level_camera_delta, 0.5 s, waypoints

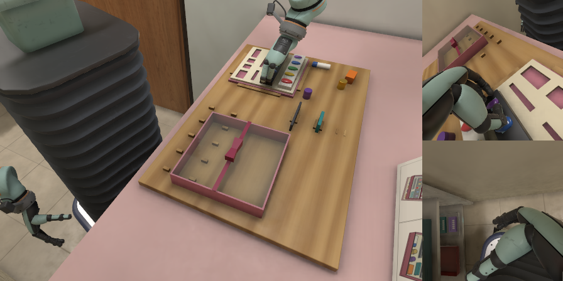R -427 704 312, 88 47 -3, -44 80 -41, 81, tips 13 -10 103, 18 89 104, 3 90 105. L 138 418 605, -13 98 16, 47 -8 88, 10, tips 14 -24 91, 14 -56 92, 6 -37 62. Base. Camera 1255, -2 74 67, 100 2 0

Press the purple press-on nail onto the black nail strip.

R500500500500500500500t500500500i500500500m500500500 L503486489495500503499t500501500i500501500m500500500 B500500500
